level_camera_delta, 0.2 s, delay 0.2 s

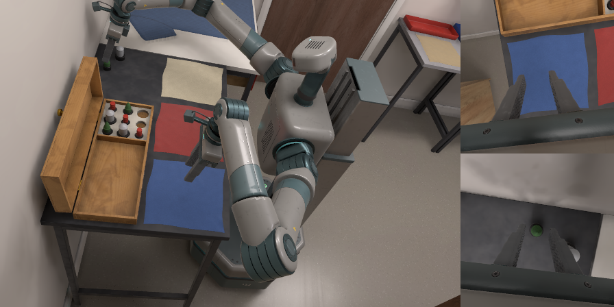R -263 983 1220, -25 97 0, -2 0 100, 45. L 87 875 641, -24 97 -1, -2 0 100, 44. Base. Camera 1054, 18 76 63, 97 -23 0

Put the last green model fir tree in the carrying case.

R500532499499500500500 L500500500 B500500500
